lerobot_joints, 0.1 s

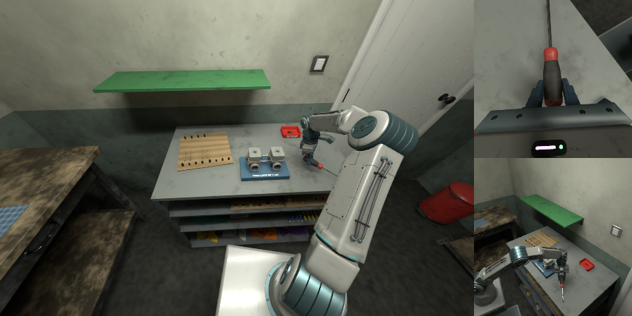R joints 29 47 33 84 -43 68 -47, 617 -142 65, -12 -26 -96, -91 42 0, 33. Torso joints 509. Camera 5 162 671, 69 9 -72, 13 -99 0
{"j1.pos": 28.9, "j2.pos": 47.5, "j3.pos": 32.9, "j4.pos": 84.1, "j5.pos": -43.2, "j6.pos": 67.5, "j7.pos": -46.7, "grip.pos": 30, "t1.pos": 508.8}

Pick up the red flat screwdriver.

{"j1.pos": 43.2, "j2.pos": 43.7, "j3.pos": 43.9, "j4.pos": 85.6, "j5.pos": -32.3, "j6.pos": 64.1, "j7.pos": -57.8, "grip.pos": 21, "t1.pos": 508.8}
